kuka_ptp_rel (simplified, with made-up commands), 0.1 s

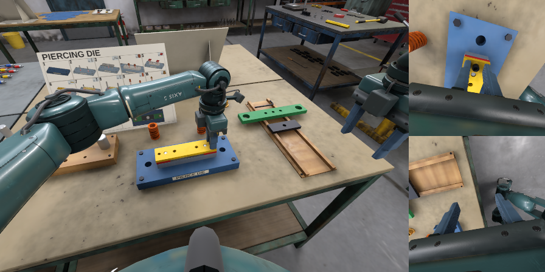R joints 126 70 -114 113 -75 96 -63, 388 -331 213, -1 -1 -100, -97 -26 1, 68. L joints 81 4 -83 67 -100 92 168, 517 -22 79, 0 0 -100, -96 -28 0, 24. Torso joints 368. Base. Head 0 43. Camera 112 0 482, 73 0 -68, 0 -100 0

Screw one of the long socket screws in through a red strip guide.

R: PTP_REL {A1 0.05, A2 0.06, A3 0.02, A4 0.08, A5 0.00, A6 0.03, A7 0.04}
L: PTP_REL {A1 0.01, A2 0.05, A3 0.00, A4 0.12, A5 0.00, A6 0.01, A7 0.06}
L: GRIP(0.0)
